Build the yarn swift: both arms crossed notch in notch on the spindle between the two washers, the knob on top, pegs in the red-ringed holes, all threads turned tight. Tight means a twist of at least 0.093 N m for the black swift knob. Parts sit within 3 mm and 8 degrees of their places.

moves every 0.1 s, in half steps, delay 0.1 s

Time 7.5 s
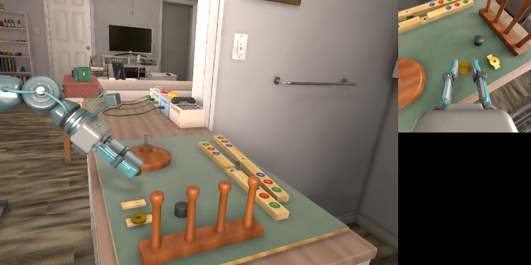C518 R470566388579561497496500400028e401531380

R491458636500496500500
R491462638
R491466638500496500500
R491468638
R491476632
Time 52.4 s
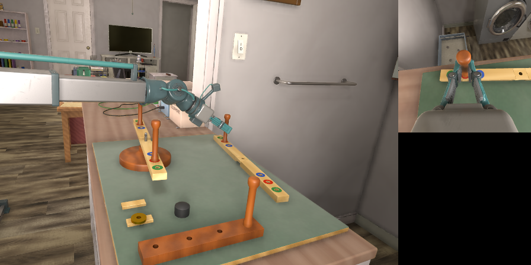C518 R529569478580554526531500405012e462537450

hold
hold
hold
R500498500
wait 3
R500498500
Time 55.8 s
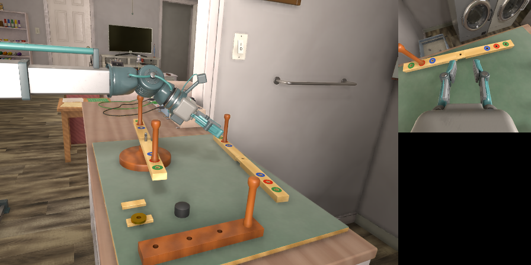C518 R517558433584554506507501400036e447527421

R505482348498528498500
R505482350500528500500
R505482350500528500500
R505482348500528500500
R505482348500528500500
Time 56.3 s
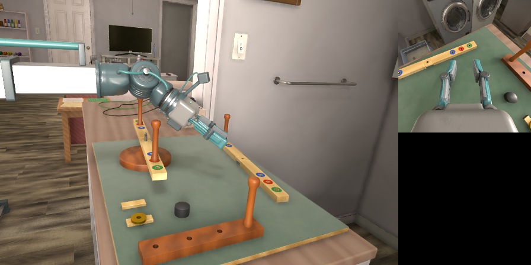C518 R518554403584554490488500401036e447524402

R505484350500526500500
R507496352500526500500
R509514356498526500500
R514542377498522500500
R517566403498518500500
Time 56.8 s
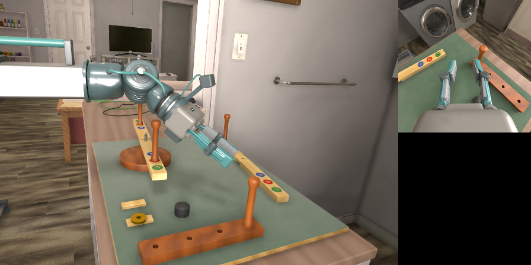C518 R519553374581554476471500404036e449522384

R514570439
R511560466
R506536486
hold
R502506500
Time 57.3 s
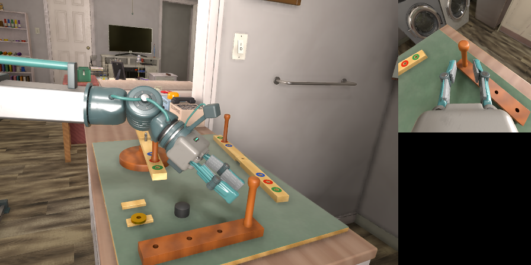C518 R522564364579554470465500406036e452532376

hold
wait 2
R508506498
R516512493
R532518489
R541520485
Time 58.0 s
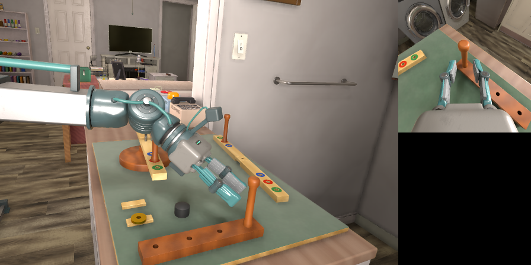C518 R523565363579554470465500406036e453533376

R543518484
R536514487
R524506491
R512502496
R504500498
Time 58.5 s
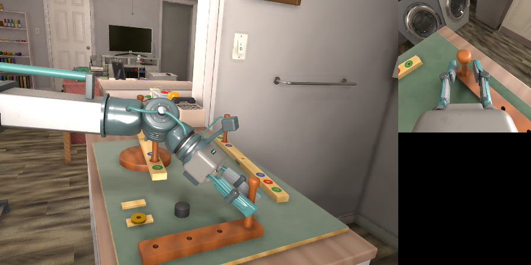C518 R530568361579554470465500406036e460536373

R500500500500500500464
hold
hold
hold
hold
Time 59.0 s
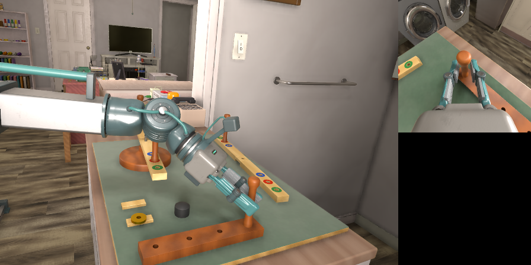C518 R530568361579554470465500406018e461536373

hold
hold
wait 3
R500490500
R500476500
R502460502
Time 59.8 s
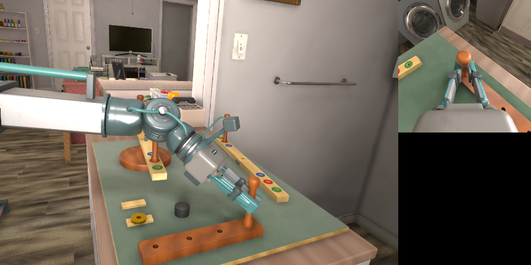C518 R530568361579554470465500406012e461536373

R504448510500502500500
R515446533500506500500
R526450561500510498500
R539464591500514498500
R550478608500516498500
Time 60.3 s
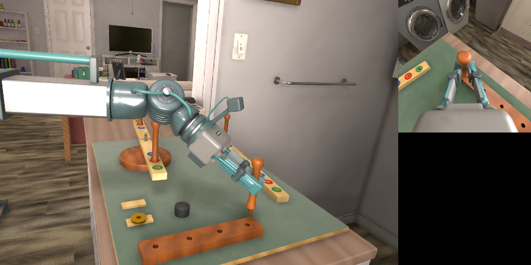C518 R532559365578554469463500407012e463528378

R554488620500518500500
R554498624500518500500
R554504626500518500500
R554508624500518500500
R552514616500516500500
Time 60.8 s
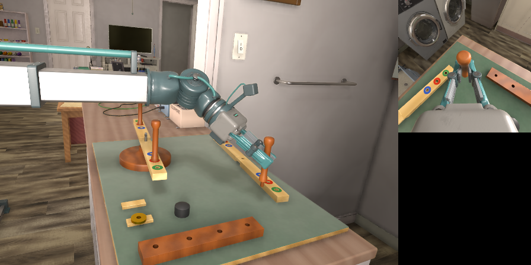C518 R542556387574554460452500412012e476526402

R546522606500514500500
R533526579500512500500
R522528549
R511520524
R504512510
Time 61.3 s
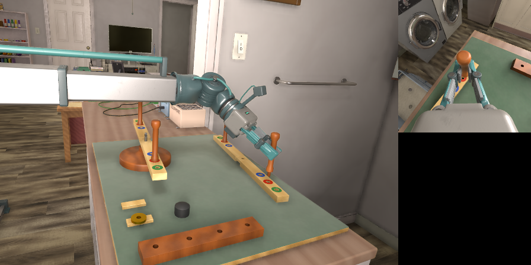C518 R551561406570554453444500417012e488529424

hold
hold
hold
hold
R500510498
R500518498
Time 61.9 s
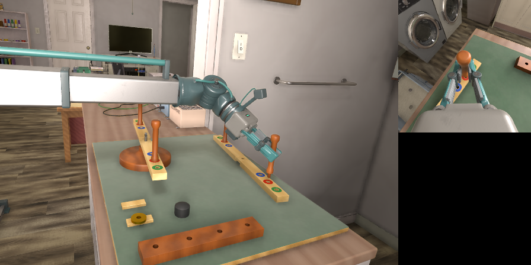C518 R551562407570554452444500417012e488531425

R500526498
R500528500
R500530500
R502532500
R504540498
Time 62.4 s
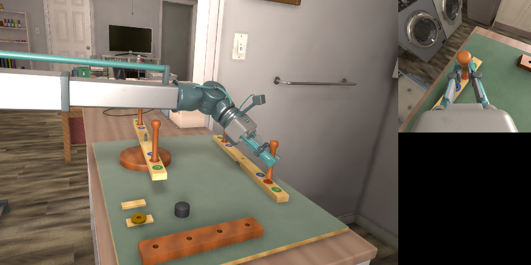C518 R551566407570553452444500417012e488534425

R508542496
R508540496
hold
R506528496
R504518498
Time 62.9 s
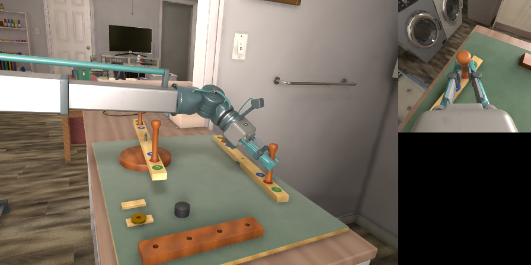C518 R551568407571552452444500417012e488537425

R502510498
R500504500
R500502500
hold
hold
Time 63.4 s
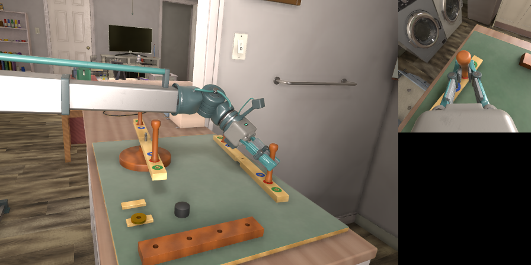C518 R551568407570553452444500417012e488536425

R502510498
R504518498500500504500
R506526496
R508534496
R508536494
R508534496
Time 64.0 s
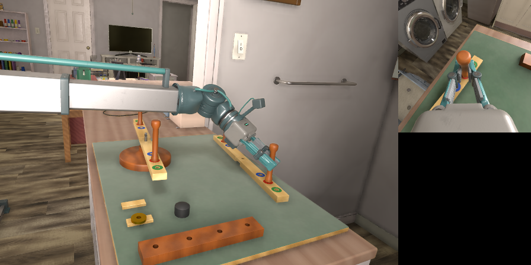C518 R551568407570553453444500417012e489537425

R506526496
R504516498
R500506500
R500498500
R498496500
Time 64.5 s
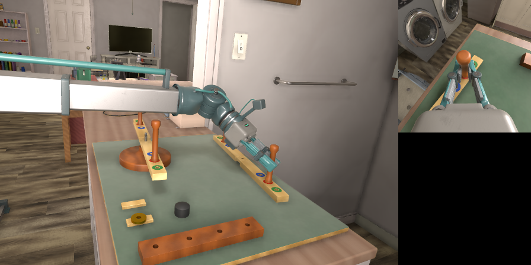C518 R551568407570554453444500417012e489537425

hold
hold
hold
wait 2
R500508500
R500516498500500498500
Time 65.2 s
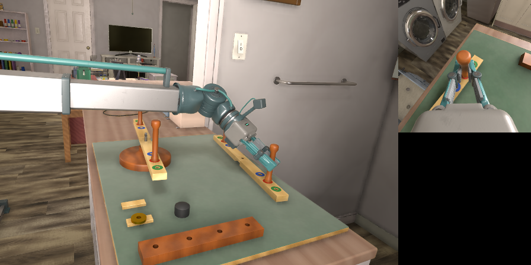C518 R551568407569554452444499417012e489536425

R502526496
R504530494
R506532494
R506530496
R506524496
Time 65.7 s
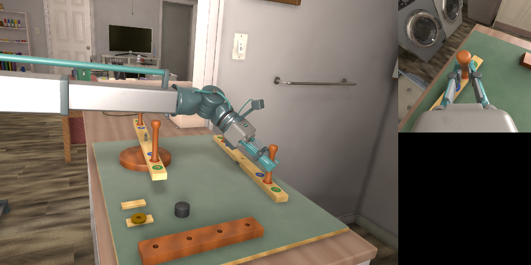C518 R551569407570553453444500417012e488537425

R504514498
R502506500
R500498500
hold
hold
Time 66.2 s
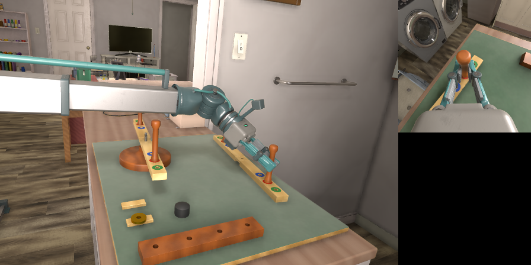C518 R551569407570553453444500417012e488537425

hold
R500506498
R502516498
R504524498
R506530496
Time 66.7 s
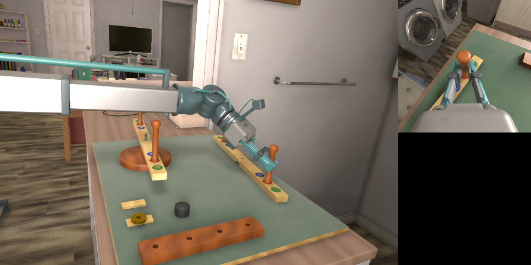C518 R551569407570554452444500417012e488537425

R506532496
hold
R506524498
R504514500
R502506500
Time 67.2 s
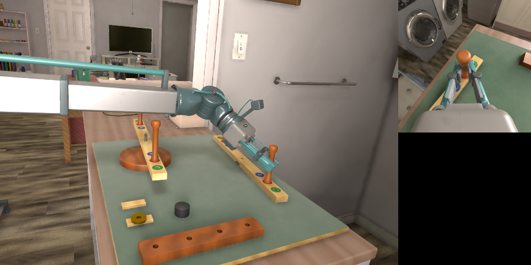C518 R551569407571553452444500417012e488538425

R500498502
hold
R498496500
hold
hold
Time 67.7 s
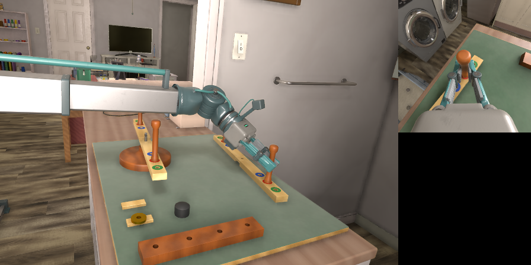C518 R551569407570554452444499417012e488537425

hold
hold
R500504500
R500508500500500498500
R502514498
R502518496
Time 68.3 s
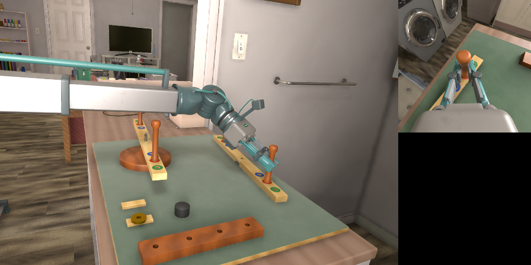C518 R551569407570554452444500417012e488537425

R504524496
R506528496
hold
hold
hold
R506518496
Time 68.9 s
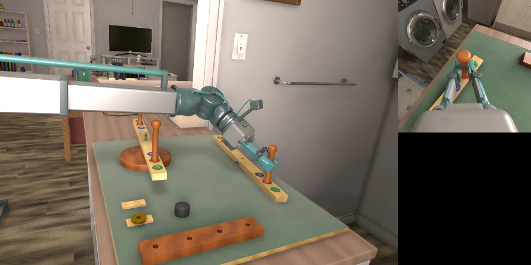C518 R550569407571552452444500417012e488538425

R504510498
R502500498
R500492500
R500490500
hold
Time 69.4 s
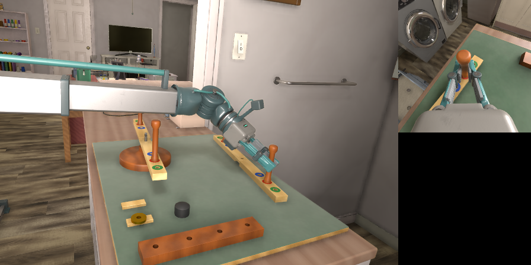C518 R551569407570553452444500417012e488537424

R498492500
hold
hold
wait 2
R500504500
R500508500500500498521
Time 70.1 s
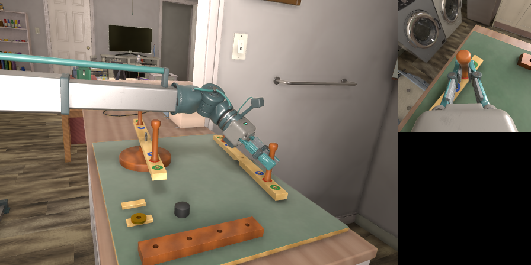C518 R550567407570553452444500417012e488536425

R500510500
hold
R500504500500500500500
hold
hold
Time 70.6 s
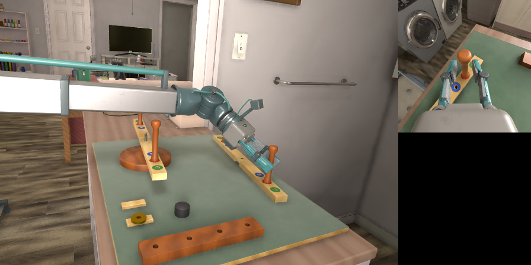C518 R550569407570552452444500417033e487537425

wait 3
R488494508
R475486517
R457476532500502502500
R446470544502506502500
R450476552504516504500
R462484553506526508513
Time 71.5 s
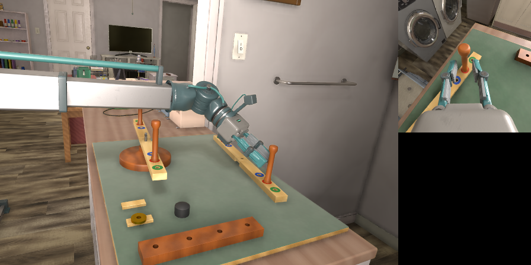C518 R545566411570553452443500418033e483534428

R480496551508538512500
R494504552512544514500
R502510550514548513500
R506512550514550513500
R508516550516550511500
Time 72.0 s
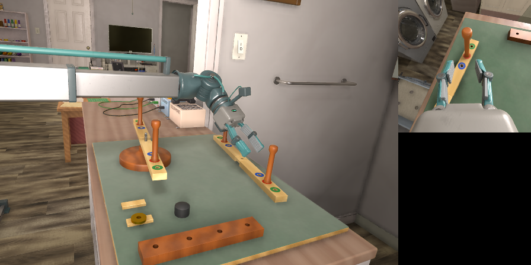C518 R541564421553561441425500433046e488529443

R508518548516550511500
R508524546516548509500
R507530540514544508500
R507536532512534506500
R505536520508522504500
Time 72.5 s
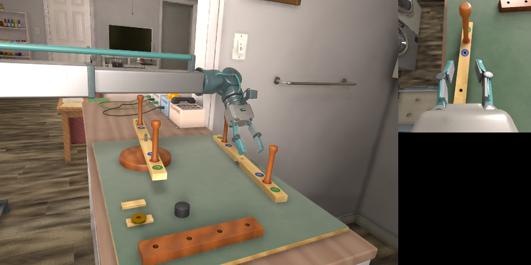C518 R542568430528570435408500461046e504528456

R502528510504512502500
hold
hold
hold
hold
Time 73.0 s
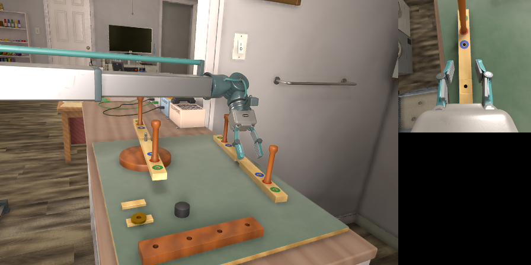C518 R543573433520573435404500471046e509531458

R500500500
hold
R500504500
R500512500
R500522500
R500530500
R500532500
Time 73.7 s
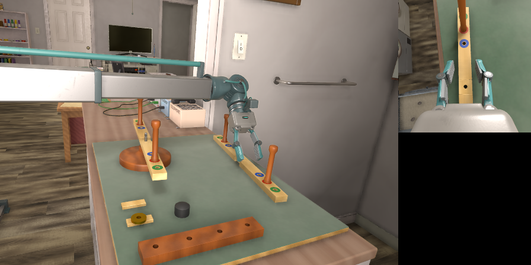C518 R543575433520573435404500471046e509532458

R500530500
R500522502
R500514502
hold
hold
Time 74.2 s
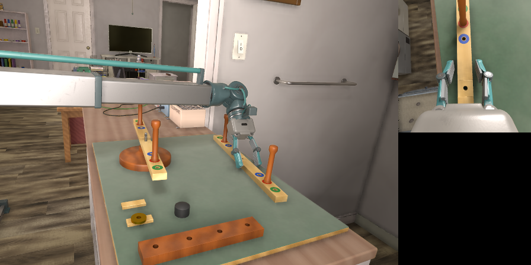C518 R543580433520573435404500471046e509537459

R500500500500500500460
R500500500500500500460
R500500500500500500460
R500500500500500500462
hold
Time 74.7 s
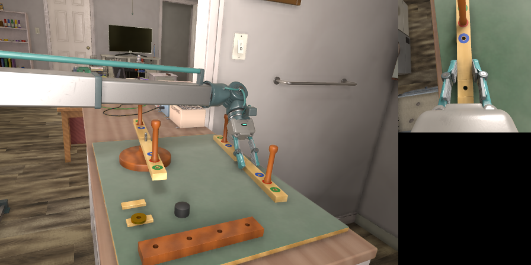C518 R543580433520573435404500471031e509537459

hold
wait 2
R500486500
R498470500
R494446500500494500500
R488428500500488500500
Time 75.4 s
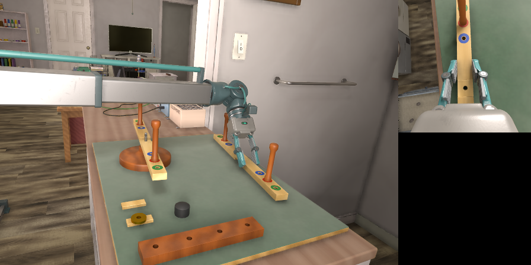C518 R543578433520573434404500471031e509536459

R478426501500476500500
R468436503500464500500
R458450503500456500500
R454462504500452500500
R452472504500450500500
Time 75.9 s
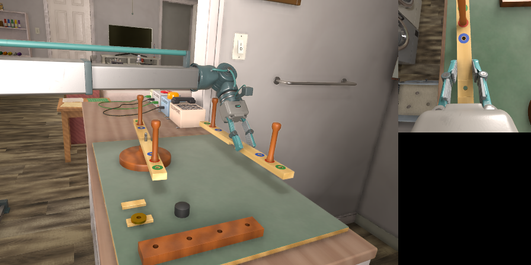C518 R537566434533573440412500452031e499525456

R452476506500448500500
R450476506502448500500
R450476506502448500500
R448476504502450500500
R446478504500450500500
